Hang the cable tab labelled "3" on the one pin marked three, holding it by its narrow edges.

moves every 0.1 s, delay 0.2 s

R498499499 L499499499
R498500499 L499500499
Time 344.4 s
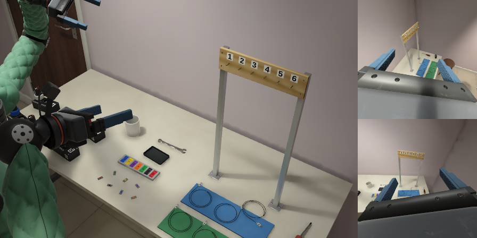C540 R463630419571520568569463438110e455694288 L428633550593534486475528407110e336699640

R499504499e502507501 L498504499e502507499
R499509499e502513501 L498509499e503512499
R499514499e502518502 L499514499e504517500
R499518499e501522501 L499518499e503521500
R499522499e500525500 L499522499e501524500
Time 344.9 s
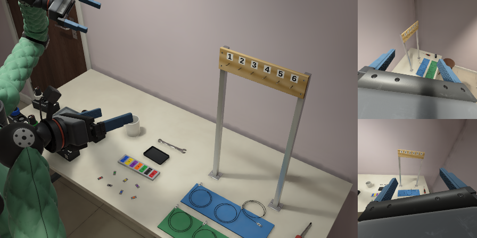C540 R462634419571520568569463438110e455696287 L428636550593534486475528407110e336701640

R498527499e499528498 L498526499e497527500
R498523499e500525500 L498522499e499524500
R498522499e501525500 L498521499e501524500
R498520499e501524501 L498520499e504524500
R499521499e502524501 L499521499e504525499
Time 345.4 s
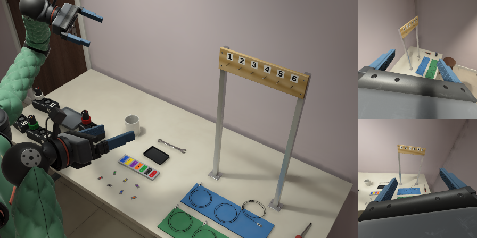C540 R463646419571520568569463438110e454708287 L428649550593534486475528407110e334713640

R499521499e501524501 L499521499e503523500
R499521499e502524501 L499521499e502524499
R498519499e502523502 L499519499e504523500
R498521499e501524501 L499520499e503523500
R499522499e501525501 L498522499e502524500
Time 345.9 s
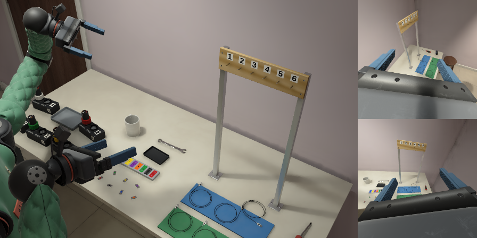C540 R463658419571520568570463438110e454720287 L428661550593534486475528407110e334725640

R499522499e501525501 L498522499e502525500
R499520499e502524502 L499520499e504524500
R499521499e502525501 L499521499e504524500
R499519500e501522501 L499519499e503522500
R498519500e501522501 L499519499e502521500
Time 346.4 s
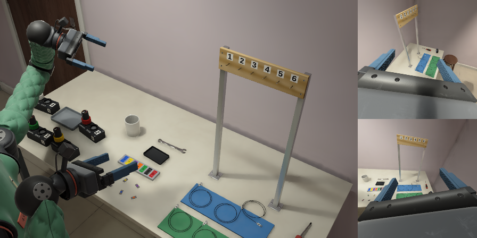C540 R463670419571520568569463438110e454732287 L428673550593534486475528407110e334737640

R498521499e502524501 L498520499e503524499
R498521499e502525501 L498520499e504524500
R499520499e501524501 L499520499e503524500
R499518499e503523502 L499518500e506523500
R499515499e504521504 L499515499e508521500
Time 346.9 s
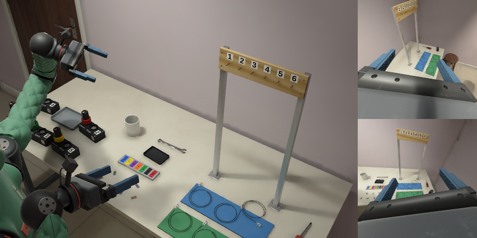C540 R462682419571520568569463438110e454744287 L428684550593534486475528407110e335748640

R499510499e504515504 L499510499e508515500
Re503509502 Le505509499
R498500499
L498500499
hold
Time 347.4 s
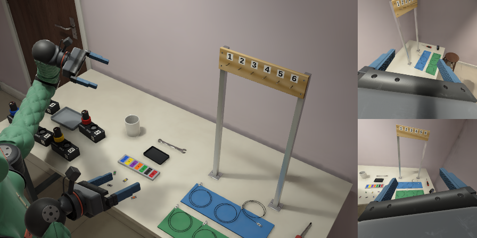C540 R463688419571520568570463438110e455752288 L428690550593534486475528407110e337757640

hold
R501501501500500500460
R506506506500500500460
R513513512500500500460
R522522520500500500460
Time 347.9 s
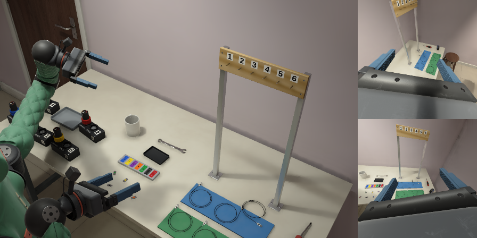C540 R463688420571520568569463438110e455752288 L428690550593534486475528407110e336757640

R530530526500500500460
R533533529500500500473
R532532528
R531533528 L498498499
R531532527e515525517
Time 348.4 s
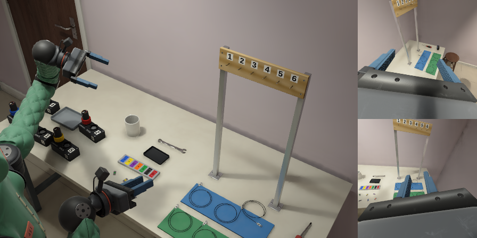C540 R478702433571521568570463438033e462760294 L428691550593534486475528407110e337757640

R531532527e514524518
R532533527e514526520
R533534527501501501500e515528523
R533534527501502503500
R532535526501505507500
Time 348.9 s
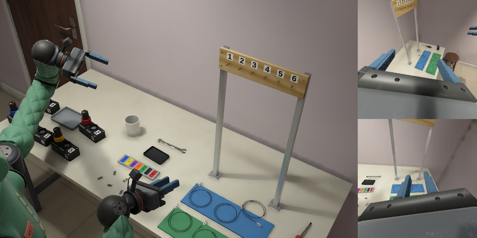C540 R493719447571521568570463439033e470772304 L428690550593534486475528407110e336756640

R531534525501507511500
R531535524502510514500
R529533521502511515500e518514535
R527532519502512515500
R526530518502512515500
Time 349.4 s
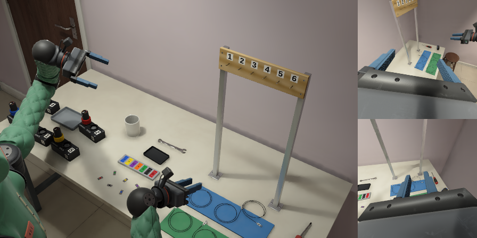C540 R513740463574532559567477429033e480784320 L428691551593534486475528407110e336756640

R524528516502512514500
R523527515501513514500
R521526515501514514500
R520525514502515513500
R520525513502515512500
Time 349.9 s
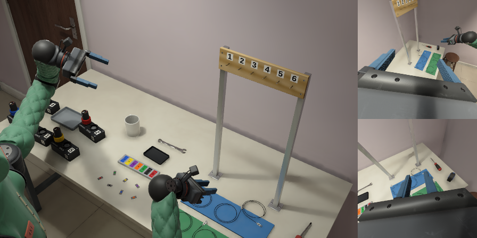C540 R527757473574551544553496415033e488790338 L428691550593534486476528407110e336756640

R520525513502515511500
R519524512501515511500
R519525512501515511500e508497527
R519525512501516510500e509483519
R519524511501517509500e510476519
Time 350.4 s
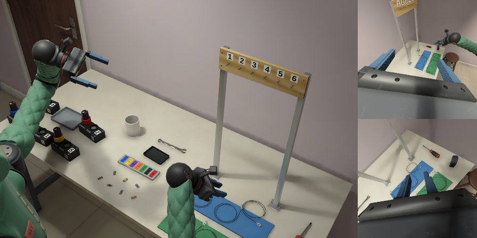C540 R538771481570567525527508404033e492795356 L428691550593534486475528407110e337756640

R518524511501517509500e509481523
R519525512501517508500e508482524
R519525512500517508500e508478525
R519526510500517507500e507483528
R519527511500517507500e506486531
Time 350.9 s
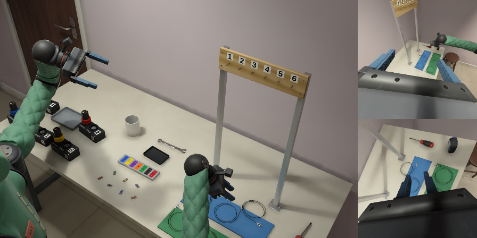C540 R549785488563578505494511401033e497784366 L428691551593534486476528407110e337756640

R520528511500517506500e505492535
R520528511500518505500e503499537
R521533512499518505500e503495541
R523534512498518505500e501498543
R524535512498518504500e499507548
